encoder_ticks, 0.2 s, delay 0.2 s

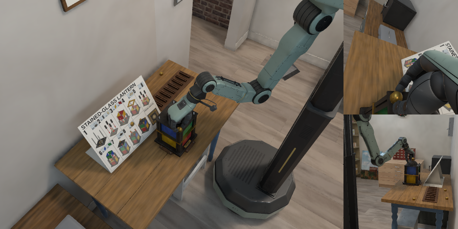R joints -55 14 112 2 -89 -3, 375 473 219, 0 0 -100, 51 86 0, 7, tips 14 37 149, 23 74 150, 8 54 84, -13 51 74. Torso joints 747. Base. Camera -16 1113 1285, 34 -51 -79, -82 -57 1
1419,2211,3324,2074,1032,2014,7,14,37,149,23,74,150,8,54,84,-13,51,74,747,0,0,2048

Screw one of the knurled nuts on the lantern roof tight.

1418,2211,3324,2072,1030,2015,15,21,31,149,21,79,150,8,54,84,-13,51,74,748,0,0,2048
